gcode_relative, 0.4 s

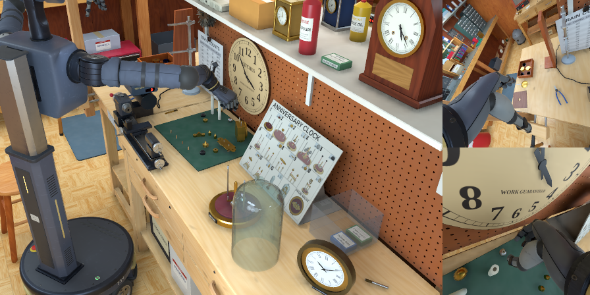R 599 -502 92, 27 4 -96, 12 -99 0, 22, tips 15 21 124, 15 73 125, 7 44 74, -10 40 66, -21 39 60. L 540 175 457, 0 0 -100, -100 0 0, 96, tips 15 12 123, 21 -106 124, 4 -106 125, -13 -107 122, -28 -104 102. Base. Camera -1114 -1381 1111, 74 40 -54, 48 -88 0

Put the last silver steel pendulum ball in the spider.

T1 G91 G1 X6.3 Y1.5 Z-28.6 A0.0 B0.0 C0.0 S21.8
